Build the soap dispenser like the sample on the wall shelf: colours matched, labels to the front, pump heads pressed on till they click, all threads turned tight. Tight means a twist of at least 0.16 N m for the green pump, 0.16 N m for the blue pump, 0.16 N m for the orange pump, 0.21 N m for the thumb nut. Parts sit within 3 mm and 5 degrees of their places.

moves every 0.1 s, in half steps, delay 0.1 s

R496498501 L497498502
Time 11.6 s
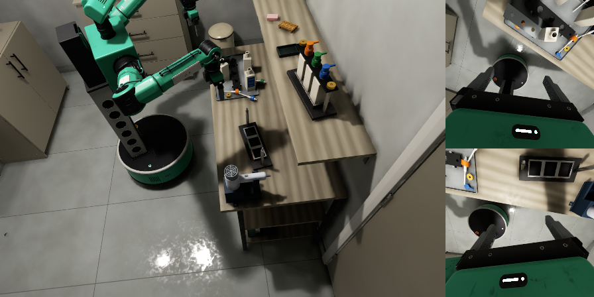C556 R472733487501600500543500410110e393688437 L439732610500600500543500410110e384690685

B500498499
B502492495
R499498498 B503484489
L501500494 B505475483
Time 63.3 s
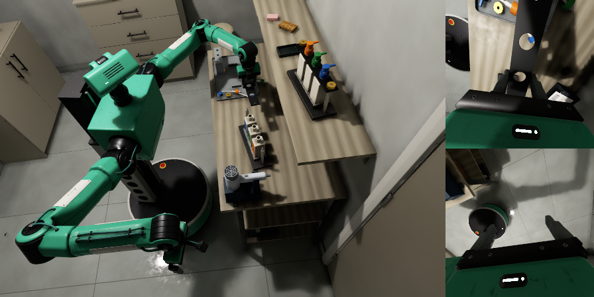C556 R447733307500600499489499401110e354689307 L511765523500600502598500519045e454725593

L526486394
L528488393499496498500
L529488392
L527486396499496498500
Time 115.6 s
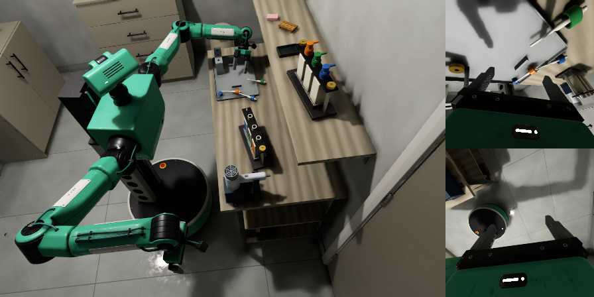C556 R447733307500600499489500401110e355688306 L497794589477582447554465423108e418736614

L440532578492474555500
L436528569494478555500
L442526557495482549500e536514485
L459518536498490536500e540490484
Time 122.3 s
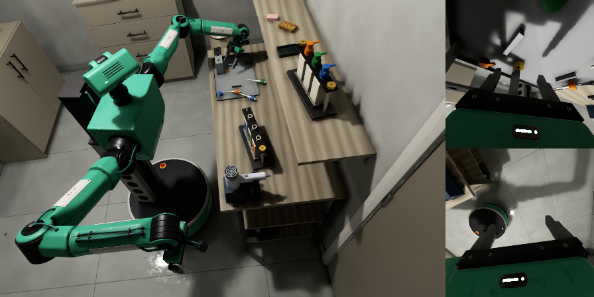C556 R447733307500600499489499401110e355688306 L481800614455584471554500416080e418728614

L497498500500502500494
L499498498500500500494
L499498498500500500494
L498498501500500500494
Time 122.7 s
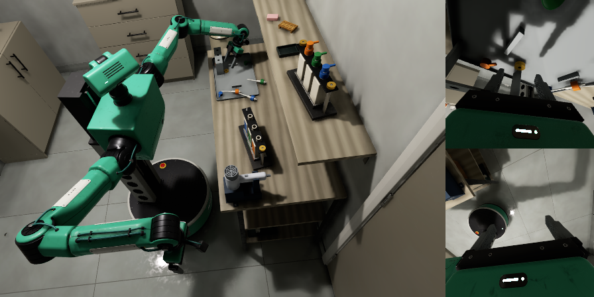C556 R447733307500600499489499401110e355688306 L480800614455585473552500415068e417728615

L498498501500500500494
L497498500500500500494
L499498498500500500494
L499498498500500500494
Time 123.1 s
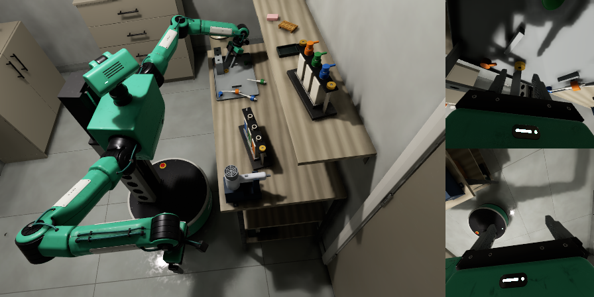C556 R447733307500600499489499401110e355688306 L480800614455585473552500415056e417728615

L497498500500500500494
L497498500499500498494
hold
hold
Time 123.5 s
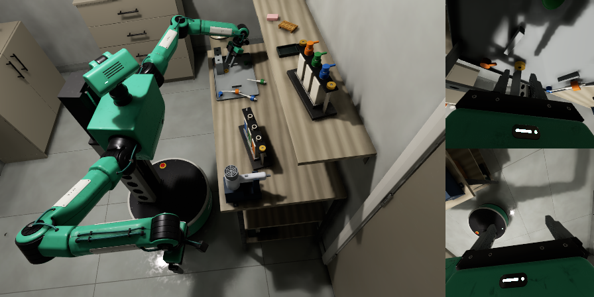C556 R447733307500600499489499401110e355688306 L480800614455585472552500415044e417729615

L491512497
L483528493501498502500
L480534489
L482530488
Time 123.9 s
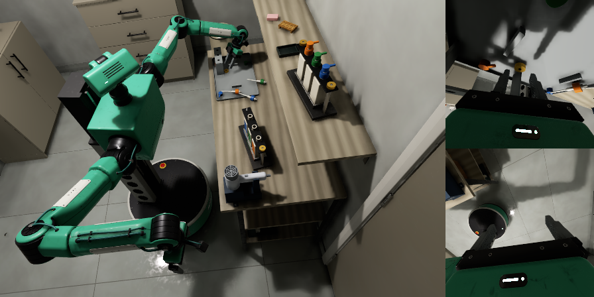C556 R447733307500600499489499401110e355688306 L479803613455585472553500415044e416729615

L484524491
L487520492
L489514495
L493506497
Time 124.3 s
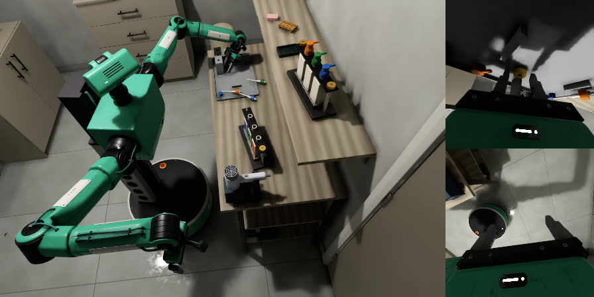C556 R447733307500600499489499401110e355688306 L476809611455585472553501415044e414730616

L496502498
hold
hold
L498498501500500500460
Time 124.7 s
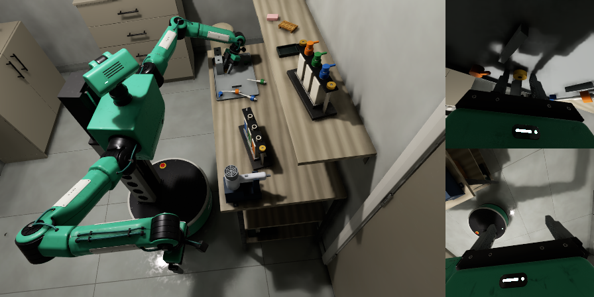C556 R447733307500600499489499401110e355688306 L475810610455585472553500415044e414731616

L498498501500500500460
L499498498500500500460
L499498498500500500490
L499498498499500498490
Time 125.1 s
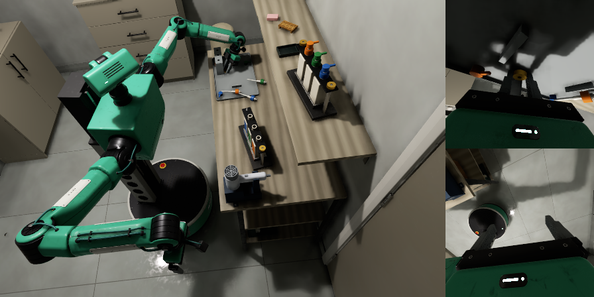C556 R447733307500600499489499401110e355688306 L475810611455585472553501415029e414731616

L497498500499500498490
hold
hold
hold
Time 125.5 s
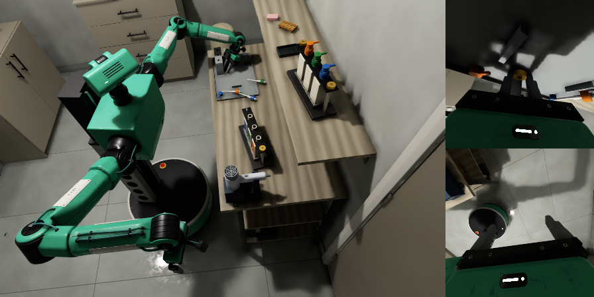C556 R447733307500600499489499401110e355688306 L475810610455585472553500415029e413731616

hold
L505484504
L513470505
L523460491504492499500
L527456469508482497500
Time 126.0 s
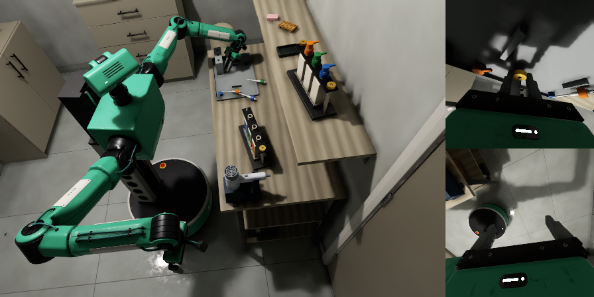C556 R447733307500600499489499401110e355688306 L477806611455585472554500416029e414730616

L525462431511468495500
L525470400511456492500
L523476386511450492500
L524476384510448493500
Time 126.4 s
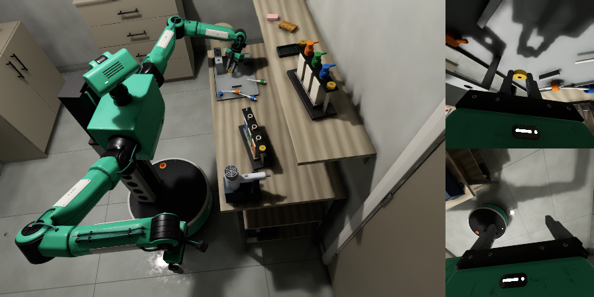C556 R447733307500600499489499401110e355688306 L483799594467589469574504433029e411730616

L523472386507448493500
L525468385504448492500
L524464388503448493500
L524458391501448494500
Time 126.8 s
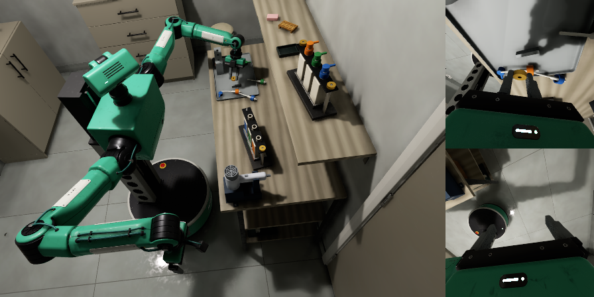C556 R447733307500600499489499401110e355688306 L489793569485593466594503467029e409730617

L523452394500450493500
L523448394498450494500
L523444396495450496500
L522442399494452495500e540474487
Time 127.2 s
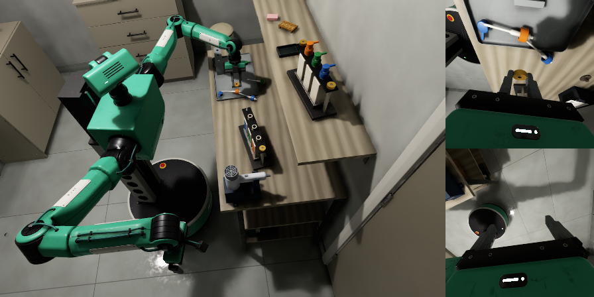C556 R447733307500600499489499401110e355688306 L494783546503593464600498505029e413728616

L521440400492452496500e543468485
L521440400489452495500e548468481
L522440399489452495500e556464476
L521440405488454496500e558460472
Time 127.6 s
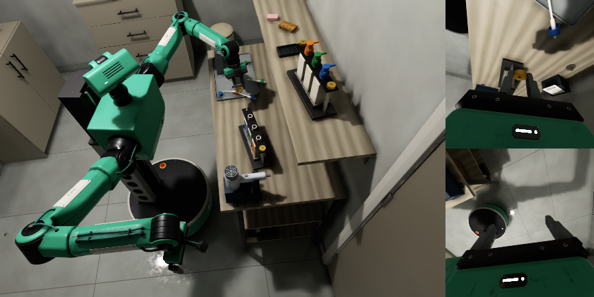C556 R447733307500600499489500401110e355689306 L500770524521590462591496541029e423722612

L518446414487458495500e553462471
L515452424488464496500e548462471
L509466447489474498500
L507480471493484497500
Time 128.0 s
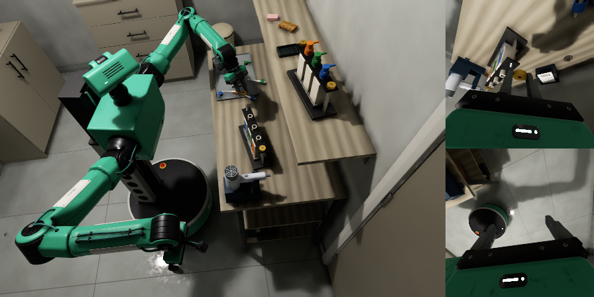C556 R447733307500600499489500401110e355688306 L504759505534586462576498565029e435713605

L502490489
hold
L498498501498500501500
hold
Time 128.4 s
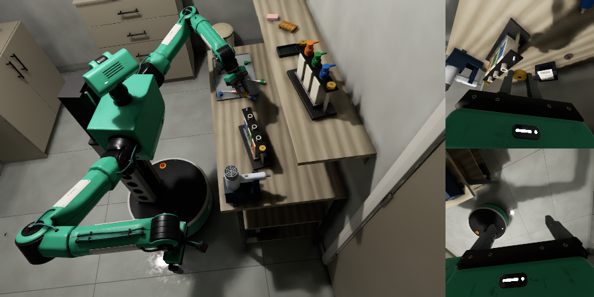C556 R447733307500600500489500401110e355688306 L504757502537585462572499569029e437711603

hold
hold
L497498502
L496498505
L496498505
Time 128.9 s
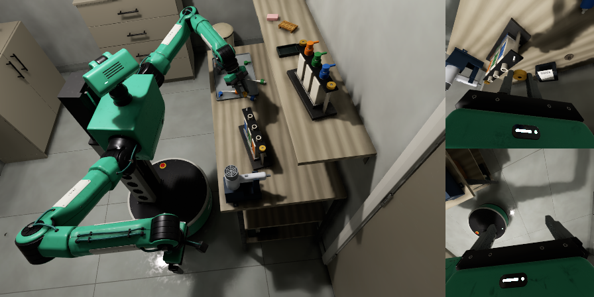C556 R447733307500600500489500401110e355688306 L504757502537585462572500569029e437712603

hold
hold
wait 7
L502514486
L506528474
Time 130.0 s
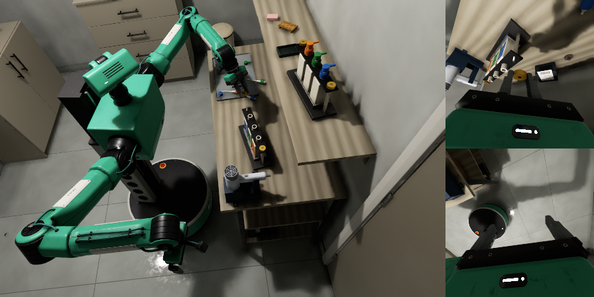C556 R447733307500600500489500401110e355688306 L504757503537585462572500569029e437712604

L507534468
L507532468
L504526475
L503518483
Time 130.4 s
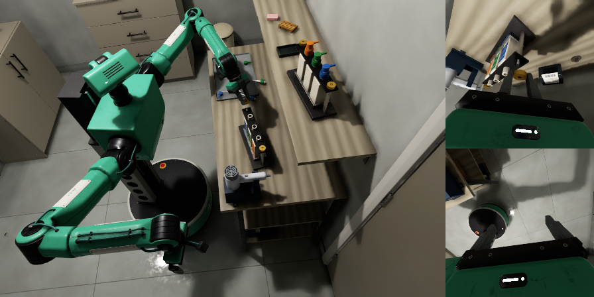C556 R447733307500600500489500401110e355688306 L506765495536585462572500569029e444712599

L502512489
L501508494
L499502498
hold
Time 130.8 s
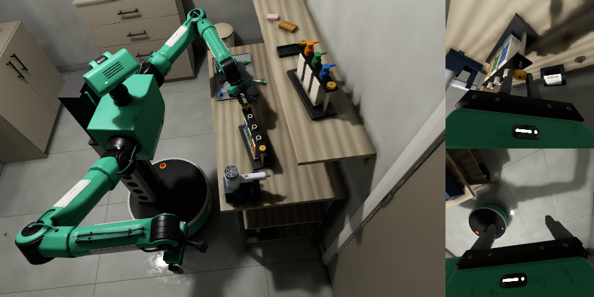C556 R447733307500600500489500401110e354688306 L507768493537585462572500569029e447712597

L498498501
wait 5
L497506502e500492497
L497512502e502500499
L498514501e505506497
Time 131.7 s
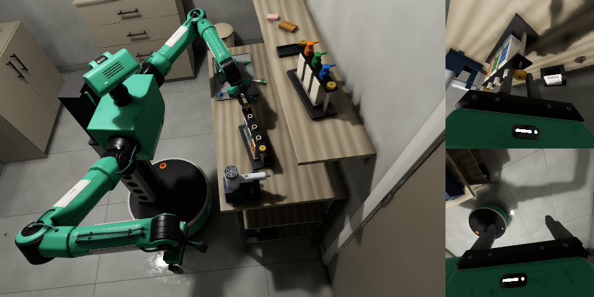C556 R447733307500600500489500401110e354688306 L507769493537585462572500569029e447711597

L497516502
L497508502
L497502502501500502500
hold
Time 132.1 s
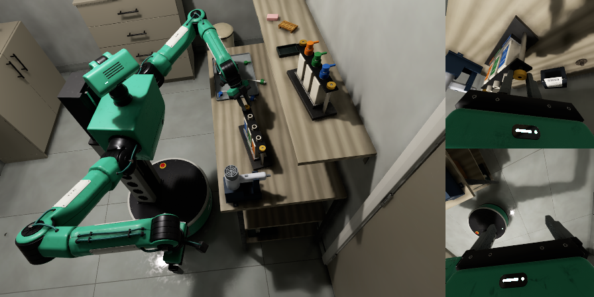C556 R447733307500600500489500401110e354689306 L507772493537585462572500569029e447713597

hold
L500502503
L500504503500500500515
hold
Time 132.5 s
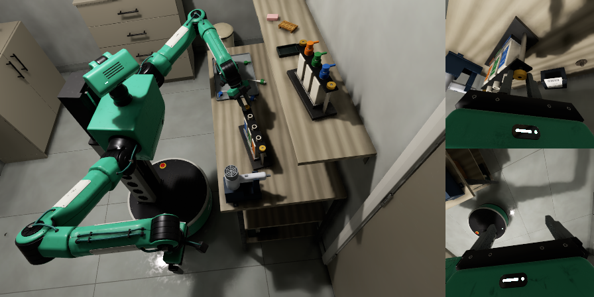C556 R447733307500600500489500401110e354689306 L507772493536585462572500569029e447713597

L497500502
hold
hold
L498498501506500505500
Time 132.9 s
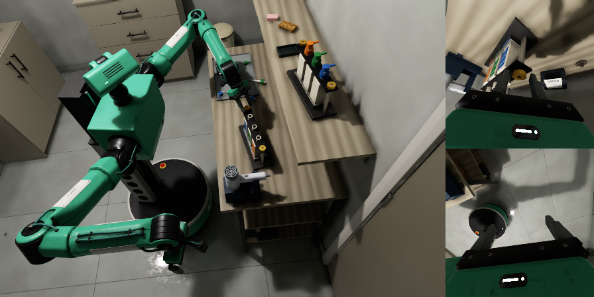C556 R447733307500600500489500401110e355689306 L507772493536585462572500569044e447713597

L498498501515500514500
L500500503525500522500
L498500504531500527500
L495500503533500530500
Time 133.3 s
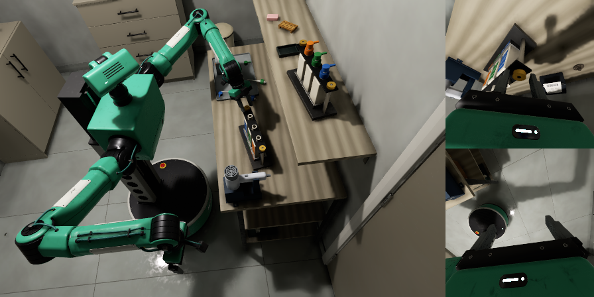C556 R447733307500600499489500401110e355689306 L507773493530590469572500569044e452709592

L495502503533496530500
L496504505527484528500e543470436
L496504505520466522500
L498500504512436514500
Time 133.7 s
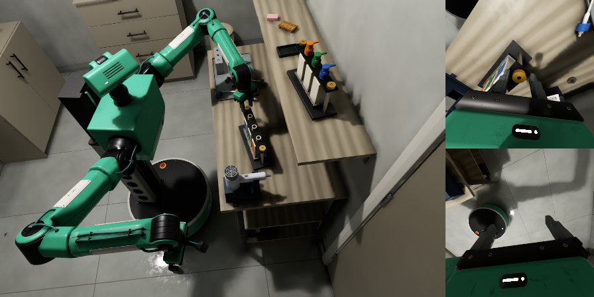C556 R447733307500600500489500401110e354689306 L506774494506600495569500573044e462702579

L497498502503410505500
L497500502500400500500e500486493
L500500503499398498500
L500498503499398498500
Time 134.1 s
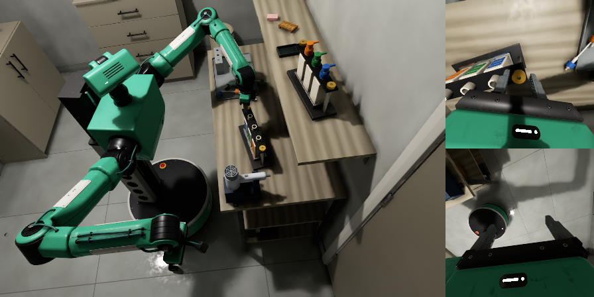C556 R447733307500600500489500401110e354688306 L506774494500600501514499599044e464699574

L498498501500398500500e498480490
L498498501500398500500
L498498501502396499500
L498500504502398499500
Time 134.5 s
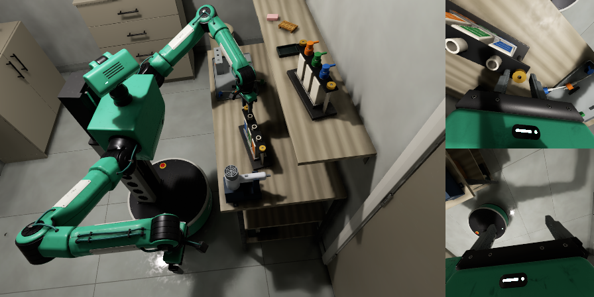C556 R447733307500600500489500401110e354689306 L506774494500600500440500580044e463695573

L500498503500398500500e498478490
L498498501500408500500
L498498501499422498500
L498500501499446498500
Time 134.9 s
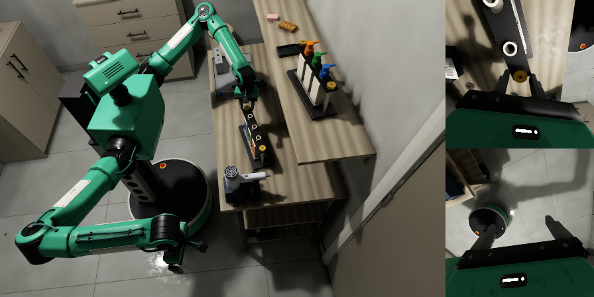C556 R447733307500600500489500401110e354688306 L506774494500600500403500525044e463690571

L498498504500468500500
L498498504500484500500
hold
hold
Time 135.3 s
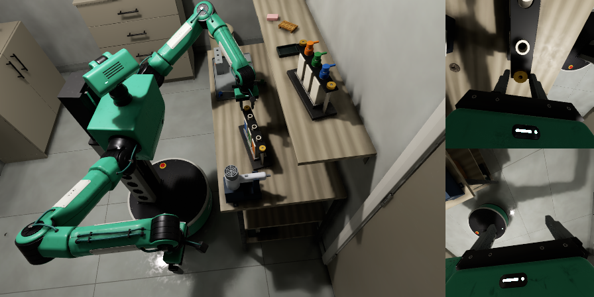C556 R447733307500600500489500401110e354688306 L506774494501600500401501489044e462689570

L498498501
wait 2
L497500500
L496500498500500500481
hold
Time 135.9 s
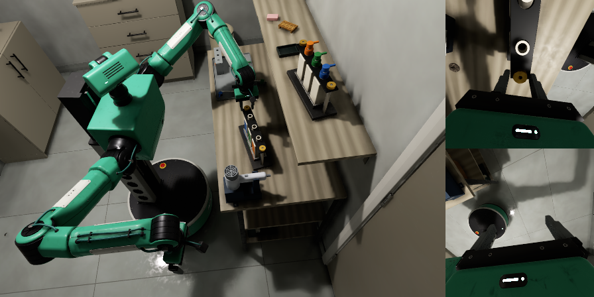C556 R447733307500600500489500401110e354688306 L506774493501600500401501488044e462689570

L498498501
L498498501
hold
L498500501
L498500501500508500500
L498502501500546500500
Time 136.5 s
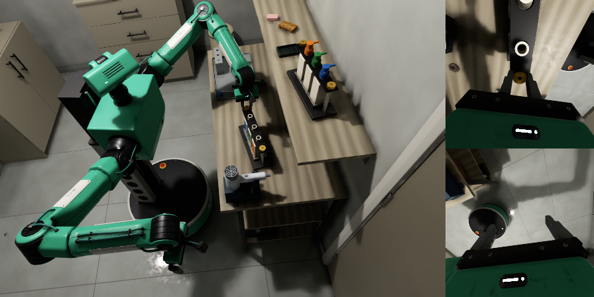C556 R447733307500600500489500401110e354688306 L506774493501600500401501488028e462689570

L498502501500586500500e505518507
L500502503500602500500
L498502501498608501500
L498502501500608500500e507522507
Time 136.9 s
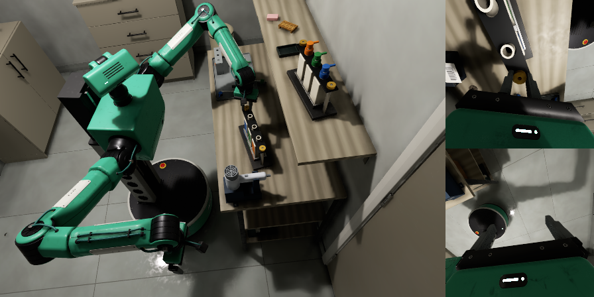C556 R447733307500600500489500401110e354689306 L506774493501600501409500541027e463692571

L498502501500608500500
L498502501500610500500e505518507
L498502501500608500500
L498500501500606500500
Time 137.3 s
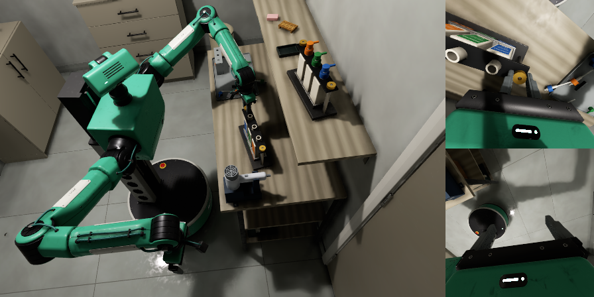C556 R447733307500600500489500401110e354688306 L506774493501600501459500591027e464696573

L500500500498608501500e505518504
L500500500498608501500
L499500498500608500500
L499500498499608498500e504516502
